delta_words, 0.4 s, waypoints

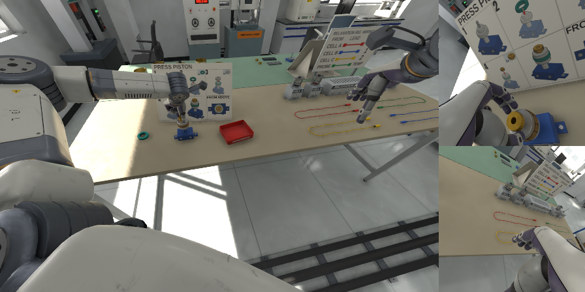R 384 235 353, 0 100 0, 37 0 93, 96, tips 15 -12 123, 21 106 124, 4 106 125, -13 107 122, -28 104 102. L -178 427 555, -1 100 0, 50 0 -86, 36, tips 15 -21 124, 24 -73 125, 6 -73 125, -10 -40 66, -21 -39 60. Head 22 49. Camera 1373, 0 75 66, 100 0 0

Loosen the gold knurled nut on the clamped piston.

R right 0 tipaway 0 L left 1 cw 47 close 1t500500500i500501500m500500500r500500500l500500500
